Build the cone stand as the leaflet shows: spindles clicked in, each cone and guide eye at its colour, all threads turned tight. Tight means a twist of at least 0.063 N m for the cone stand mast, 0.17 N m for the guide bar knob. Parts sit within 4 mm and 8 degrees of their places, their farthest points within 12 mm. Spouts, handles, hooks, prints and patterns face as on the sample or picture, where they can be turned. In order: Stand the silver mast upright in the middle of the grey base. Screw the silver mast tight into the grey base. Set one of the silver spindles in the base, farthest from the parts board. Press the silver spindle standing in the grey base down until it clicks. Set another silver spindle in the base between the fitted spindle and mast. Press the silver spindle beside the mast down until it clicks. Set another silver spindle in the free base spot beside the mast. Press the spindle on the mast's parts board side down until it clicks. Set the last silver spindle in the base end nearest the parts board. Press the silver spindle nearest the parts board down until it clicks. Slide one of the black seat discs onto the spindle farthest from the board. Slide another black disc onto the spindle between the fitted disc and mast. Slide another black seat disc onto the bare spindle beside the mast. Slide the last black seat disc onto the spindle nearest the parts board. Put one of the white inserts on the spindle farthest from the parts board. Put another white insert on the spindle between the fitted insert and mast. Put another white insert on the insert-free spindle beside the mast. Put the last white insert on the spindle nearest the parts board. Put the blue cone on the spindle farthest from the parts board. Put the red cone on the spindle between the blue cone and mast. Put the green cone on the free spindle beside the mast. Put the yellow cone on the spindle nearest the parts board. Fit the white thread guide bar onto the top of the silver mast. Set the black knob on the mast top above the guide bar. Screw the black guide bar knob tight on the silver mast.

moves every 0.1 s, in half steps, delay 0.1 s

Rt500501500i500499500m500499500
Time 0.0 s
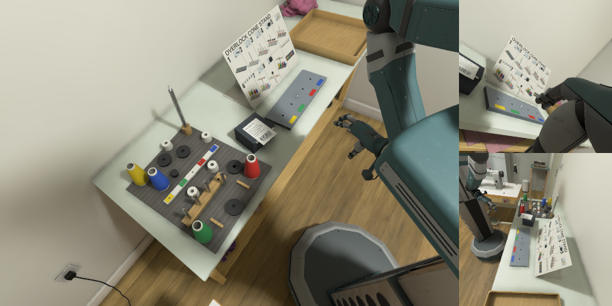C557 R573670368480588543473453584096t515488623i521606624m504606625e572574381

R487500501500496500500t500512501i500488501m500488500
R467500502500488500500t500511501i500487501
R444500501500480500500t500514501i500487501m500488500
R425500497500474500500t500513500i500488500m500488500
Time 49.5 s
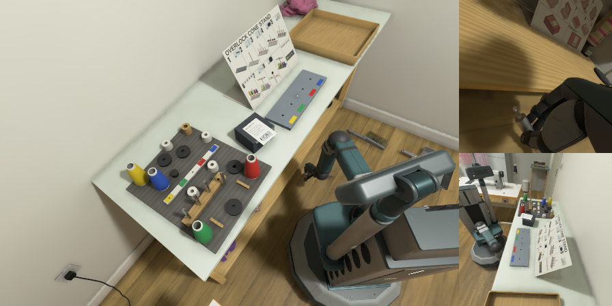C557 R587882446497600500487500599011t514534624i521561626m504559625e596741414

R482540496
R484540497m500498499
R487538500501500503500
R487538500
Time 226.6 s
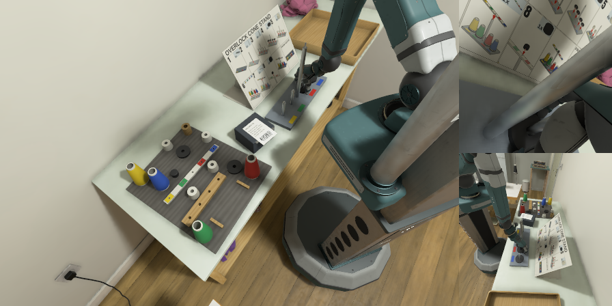C557 R559702466501600502465499594069t515504625i521589626m504588626e577563426

Rt500496500
Rt500503500
Rt500505500
Rt500505500
hold
Rt500501500
hold
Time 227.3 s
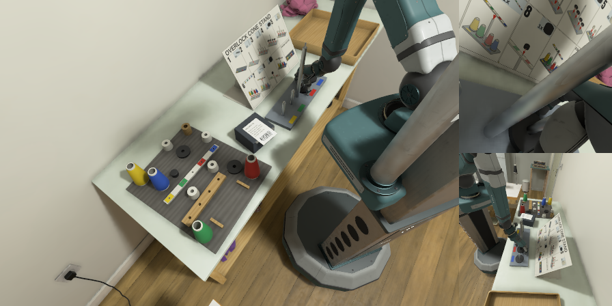C557 R559702466501600502465498594075t515502624i521591626m504592625e577563426

hold
R500480500
R500458500
R500434500
R500418500
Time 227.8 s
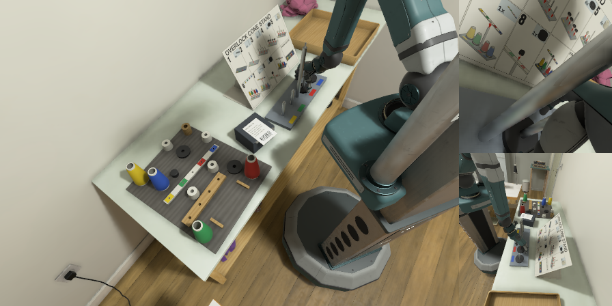C557 R559696466501600502465498594075t515502624i521591626m504592625e578559423

R500404500t500503500i500499500m500499500
R500398500i500497500m500497500
R501394498i500499500m500499500
R500394500i500498500m500498500
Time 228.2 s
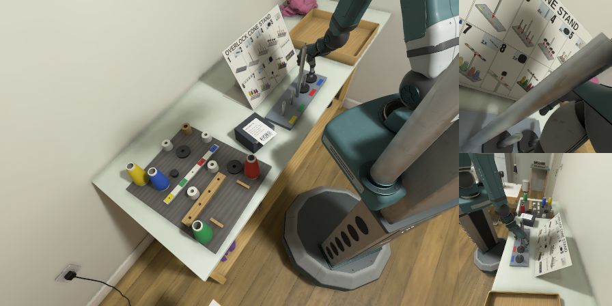C557 R559675466500600502465498594071t515504624i521590626m504591625e583543409

R500394500t500503500
R500396500t500501500i500501500m500500501
R496398499i499500500m500499500
R491404496500496500500t500499500m500499500
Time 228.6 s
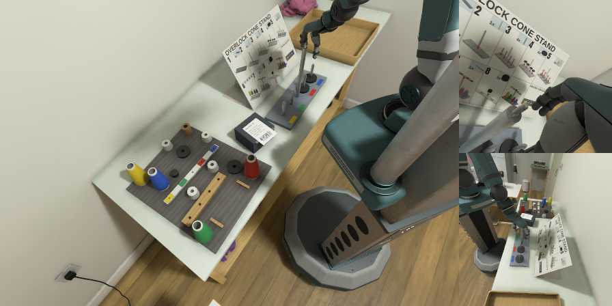C557 R559652466500600502465498594069t515506624i521589626m504590625e589531390

R476418488500492500500i500499500
R461436480502490501500
R442454471503484502500
R425470464505480503500
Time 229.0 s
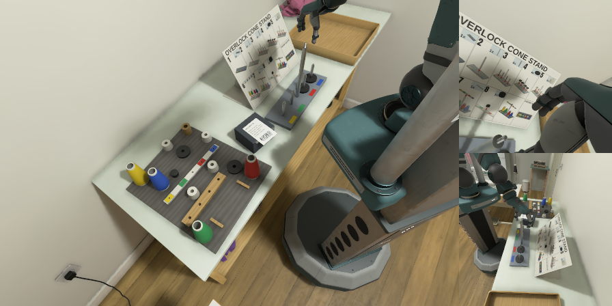C557 R552635463500600503459497591068t515505624i521589626m504589625e594526376

R412486458505476503500
R405500450505474503500
R402512448505474506500
R402522448505476506500
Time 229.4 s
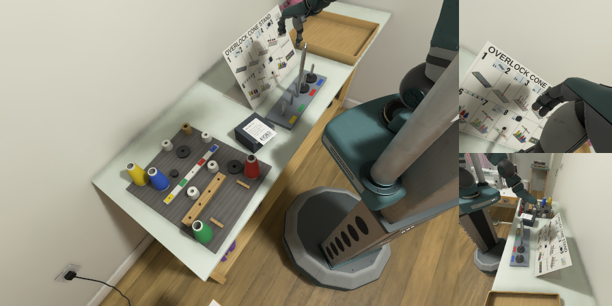C557 R534633454497600507444492582068t515505624i521589626m504589625e592526372

R405528448504476505500
R405530448504476505500
R405532448505476506500
R408536447505478506500
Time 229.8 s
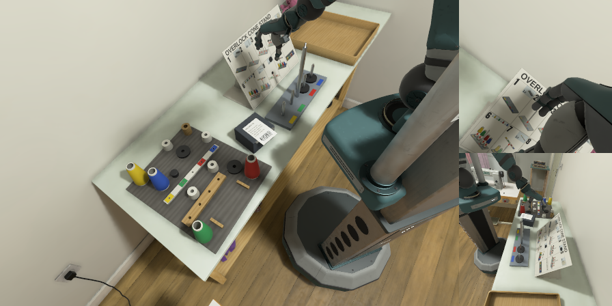C557 R514638444492599510430487570068t515505624i521589626m504589625e586527375

R408538447503478507500
R408538447503480507500
R408538447504480508500
R410538447504480508500
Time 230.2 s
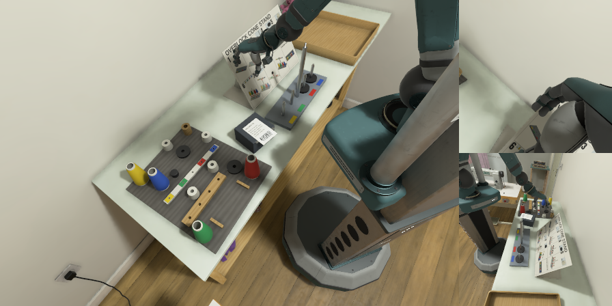C557 R495646433486598511421482558068t515505624i521589626m504589625e574531379

R410538447503482507500
R410540447503482507500
R412540448504482508500
R411540449503484510500
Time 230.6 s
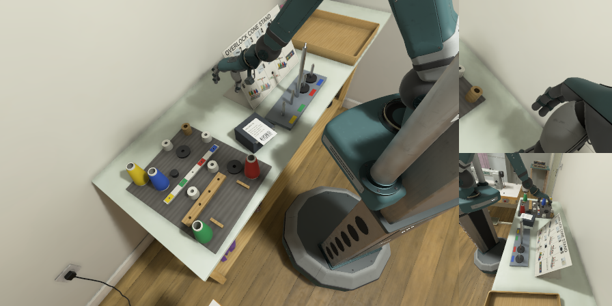C557 R476654423481597512414477546068t515505624i521589626m504589625e561538381

R411538449501484508500
R412538448503486507500
R414540449501486508500
R412540451501486508500
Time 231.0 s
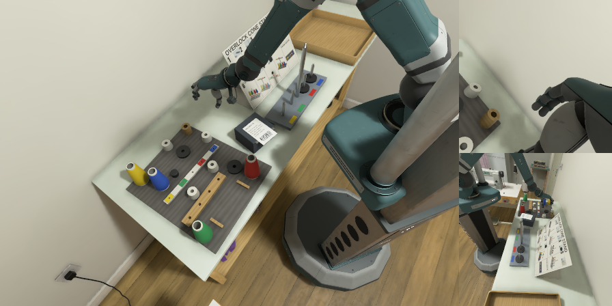C557 R456662412474596511411472535068t515505624i521589626m504589625e547547381

R412540451501486508500
R414542449501488508500
R415544450501488508500
R417548454501490508500
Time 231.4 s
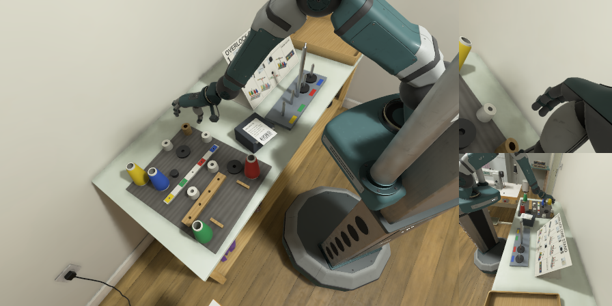C557 R437670402468594510409467526068t515505624i521589626m504589625e535559378

R422558457501490508500
R430566460500492507500
R446570469501494506500
R463568479501496506500
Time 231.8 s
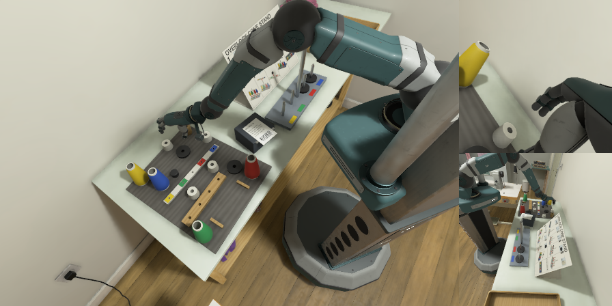C557 R421683393464593508409463519068t515505624i521589626m504589625e524575375

R479558488
R490544493
R498524496
R500508500500500500500
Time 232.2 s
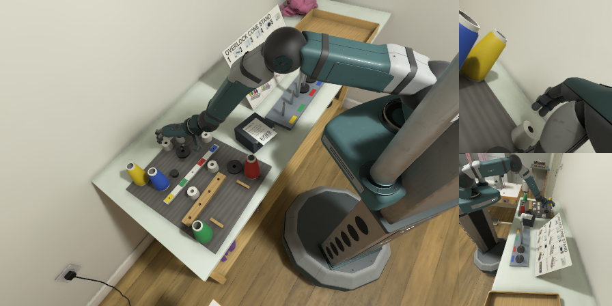C557 R417694390462592507410461518068t515505624i521589626m504589625e520588374

R502500501
hold
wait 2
R500506500
R499514502
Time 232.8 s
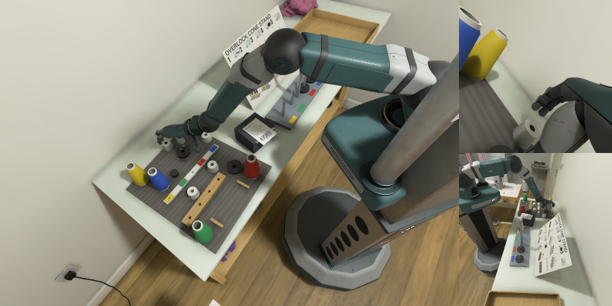C557 R417694391462592507410461518068t515505624i521589626m504589625e519589374

R499516502
R502514501
R502512501
R502510501
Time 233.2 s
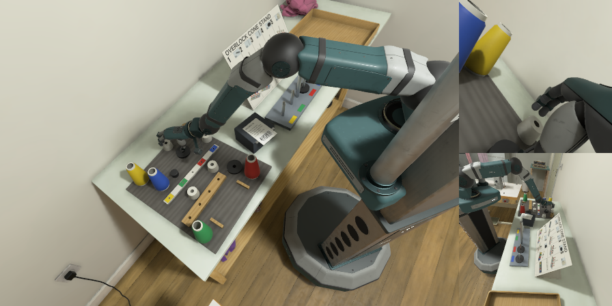C557 R417698391462592507409461518068t515505624i521589626m504589625e519592374

R506506499
R512502496
R515500496
R514498498
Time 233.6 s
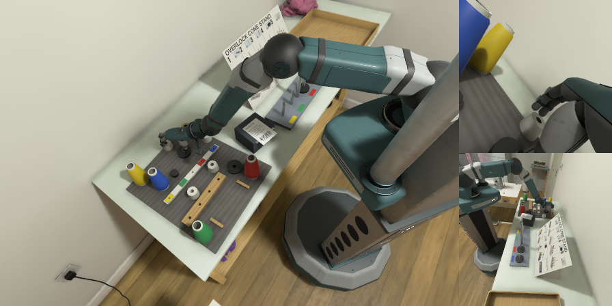C557 R419699390462592507410461518068t515505624i521589626m504589625e519592374

hold
R503500500
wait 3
R500500500
R500490500
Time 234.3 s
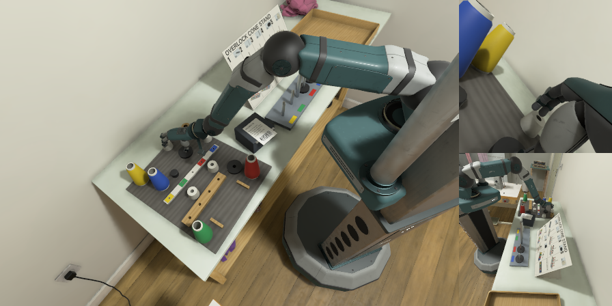C557 R420698390462592507410461518068t515505624i521589626m504589625e519591374

R500472500
R503462500499500494500
R508460499498500489500
R514470498497500480500
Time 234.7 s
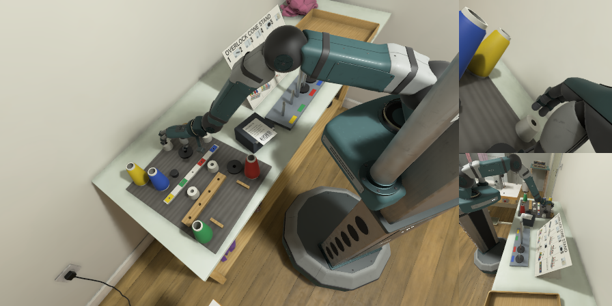C557 R420694390464593507409463518068t515505624i521589626m504589625e520587374

R517484497496500475500
R518496495494500471500
R518506495495500469500
R518518495494500471500
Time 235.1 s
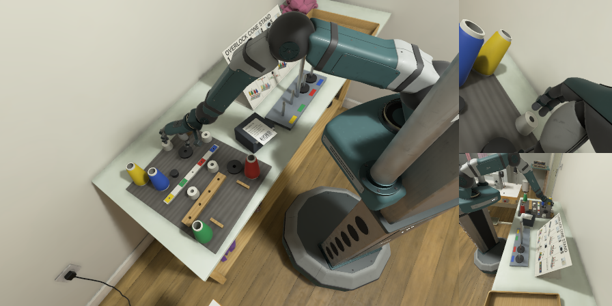C557 R424690389480598504404480519068t515505624i521589626m504589625e522580374

R515526496495500477500
R511532498497500483500
R507536500498500489500
R503528500
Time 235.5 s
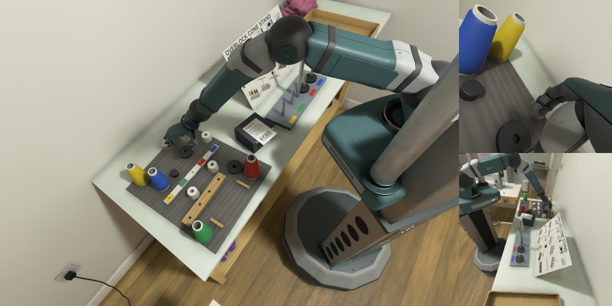C557 R428695388498600500402498519068t515505624i521589626m504589625e521583374

R501512498
hold
R502500501
hold
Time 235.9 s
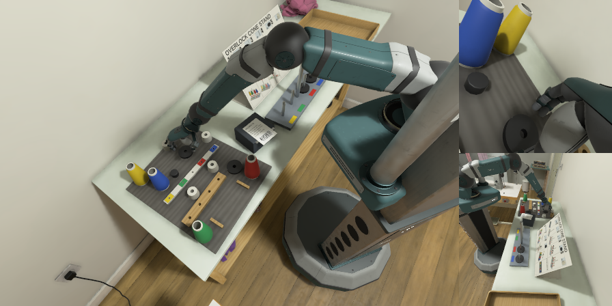C557 R429699388500600500402500519068t515505624i521589626m504589625e520586374

hold
R500510500
R500520500
R500524500
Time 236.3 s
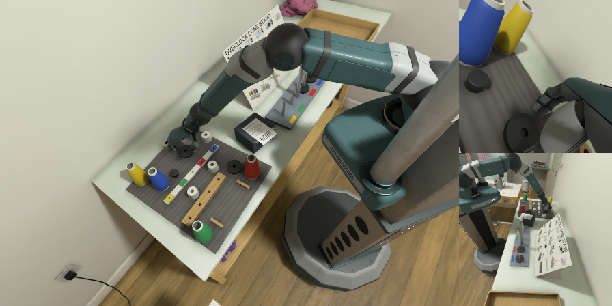C557 R429701388500600500402500519068t515505624i521589626m504589625e520586374

R500520500
R500512500
R500504500
hold
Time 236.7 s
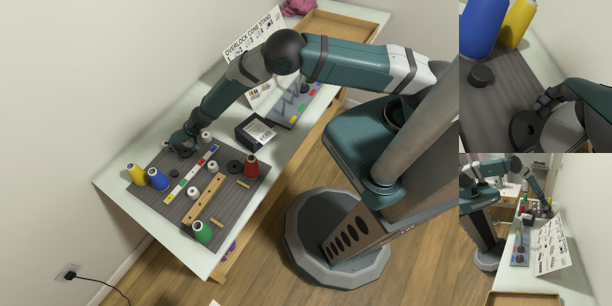C557 R428704388500600500402500519068t515505624i521588626m504588625e519590374

Rt500505500i500496500m500495500
hold
Ri500496500
R503504500t500505500i500496500m500495500
Rt500505500i500495500m500495500
Rt500505500m500495500
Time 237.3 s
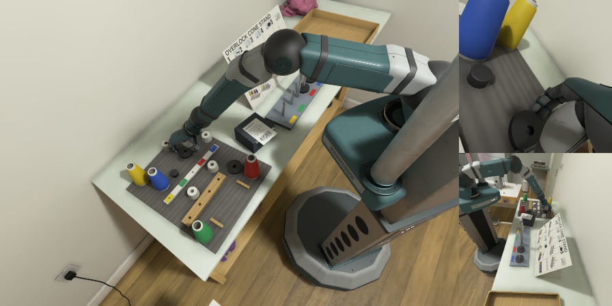C557 R428704388499600500402499519063t515507624i521586625m504585625e519590374

Rt500505500i500495500m500495500
Rt500505500m500495500
Rt500505500i500495500m500495500
Rt501500500m500495500
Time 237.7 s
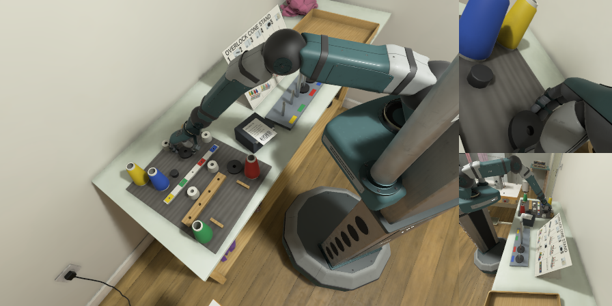C557 R428704388499600500402499519057t515509624i521583626m504579625e519590374

Ri500495500m500501500
Ri500495500m500501500
Ri500495500
hold
Ri500495500
Rt500501500i500495500
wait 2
Ri500494499
hold
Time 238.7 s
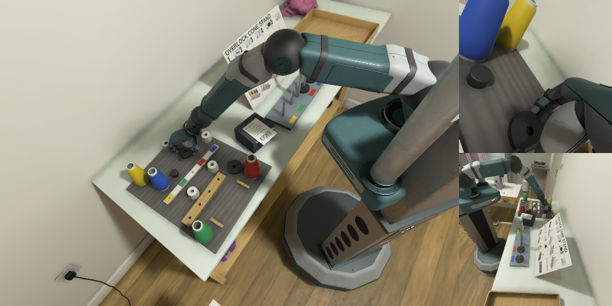C557 R428704388499600500402499519055t515509624i521580626m504579625e519590374

Rt500504500i500498499m500499500
hold
hold
hold
hold
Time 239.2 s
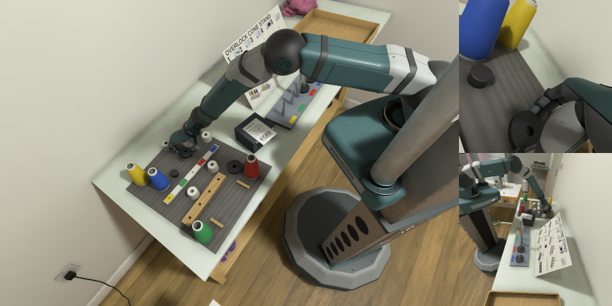C557 R428704388499600500402499519054t515510624i521579625m504579625e519590374

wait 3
R504486501
R508466503
R516444509i500498500
R533436516500504500500
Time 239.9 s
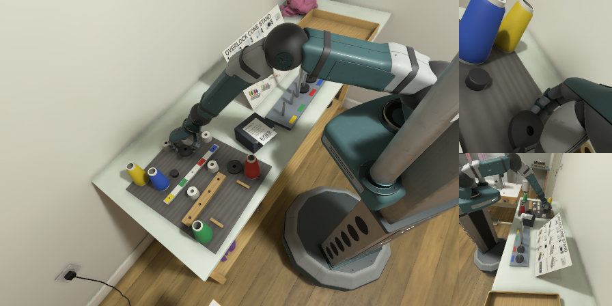C557 R430699389500600500402500519054t515510624i521579625m504579625e520586374

R553438525498506499500
R571444535500508497500
R582454540500510500500
R589464543500512500500
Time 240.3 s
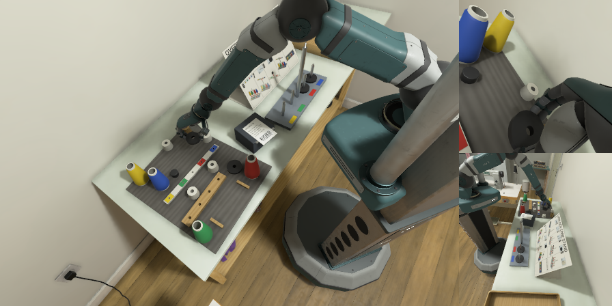C557 R442686394500600500403500524053t515510624i521579625m504579625e527570376

R591474547500512497500
R591478547500512497500
R591480547500514500500
R593480548500516500500
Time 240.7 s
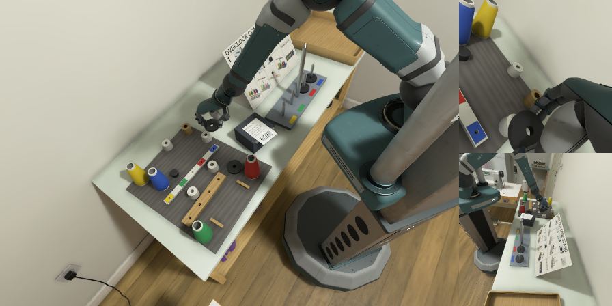C557 R461681404500600500406499533053t515510624i521579625m504579625e537557380

R595480550500516497500
R593480548500516497500
R593480548500518500500
R593480548500518500500
